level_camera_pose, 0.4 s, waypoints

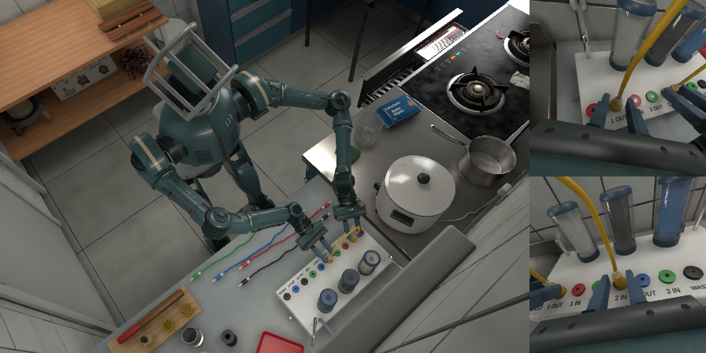R 169 1354 427, 62 42 -67, -74 0 -68, 29. L 268 1348 505, 18 65 -74, -97 -1 -24, 29. Base. Camera 1424, -4 87 49, 100 5 0
R542839357562542433426500432029 L567837376518565426403499476029 B500500500

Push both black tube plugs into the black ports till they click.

R528827361557560443439484422029 L562825386515581443401513493029
